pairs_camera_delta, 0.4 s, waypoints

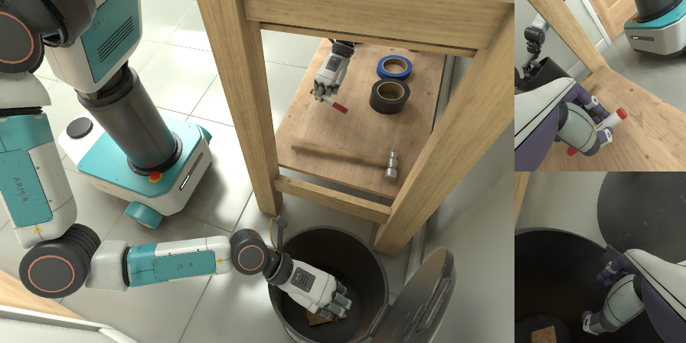R 157 259 656, 45 52 72, 76 19 -62, 55, tips 15 12 122, 21 82 123, 4 82 123, -12 85 119, -28 84 106. L 205 -242 966, 4 54 84, 57 -70 43, 11, tips 17 -31 121, 24 -57 122, 7 -58 122, -8 -28 65, -17 -31 57. Camera 1018, -13 -53 -84

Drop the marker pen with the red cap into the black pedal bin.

R: position x=+0 y=+0 z=+0 grip=-15 thumb thumb_x=+0 thumb_y=+6 thumb_z=+0 index index_x=+0 index_y=-8 index_z=-1 middle middle_x=+0 middle_y=-8 middle_z=+0 ring ring_x=+0 ring_y=-10 ring_z=+0 little little_x=+1 little_y=-7 little_z=+1 | L: position x=-51 y=+6 z=-25 rotation rx=-2.2 ry=-15.6 rz=-4.2 grip=-11 thumb thumb_x=+3 thumb_y=-16 thumb_z=-6 index index_x=-2 index_y=+7 index_z=-2 middle middle_x=-1 middle_y=+6 middle_z=-2 ring ring_x=+0 ring_y=+0 ring_z=-2 little little_x=+1 little_y=+0 little_z=+1
